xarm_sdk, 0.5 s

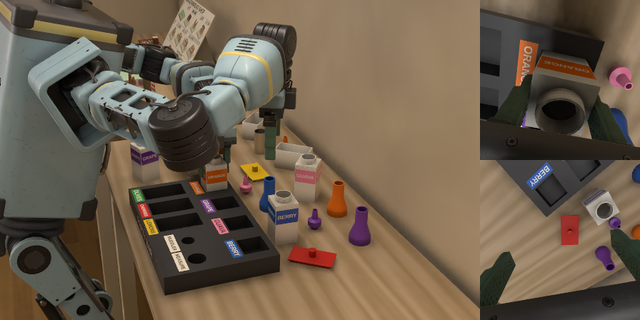R 348 -433 291, 0 0 -100, 58 81 0, 110. L 359 -125 91, 0 0 -100, 99 -17 0, 56. Base. Camera -287 -1472 829, 43 80 -43, 88 -48 -1
right.set_servo_cartesian([347.6, -432.7, 290.9, 179.9, 0.2, 144.2])
right.set_gripper_position(850)
left.set_servo_cartesian([359.1, -125.3, 90.6, -179.8, -0.1, 80.2])
left.set_gripper_position(430)
base.move(0.0, 0.0, 0.0)

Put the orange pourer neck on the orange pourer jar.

right.set_servo_cartesian([349.8, -431.7, 293.5, 179.9, 0.2, 144.2])
left.set_servo_cartesian([359.2, -125.5, 94.2, -179.8, -0.1, 80.2])
left.set_gripper_position(546)
base.move(-0.3, -0.1, 0.0)
